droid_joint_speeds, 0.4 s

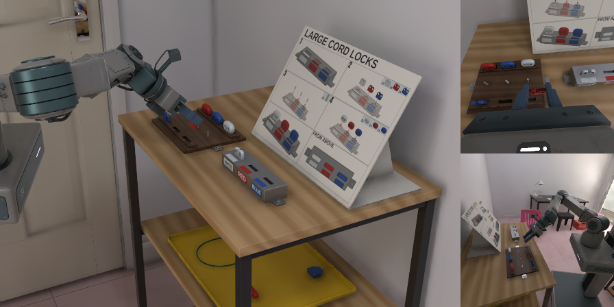R joints 56 73 89 135 57 -57 74, 550 107 936, 66 26 -70, 38 -93 1, 33. Torso joints 502. Camera 520 -1349 1559, 7 89 -44, 100 -8 -1

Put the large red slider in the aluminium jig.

[0.31, -0.01, -0.07, -0.45, 0.43, 0.46, -0.79, 1.00, 0.001]
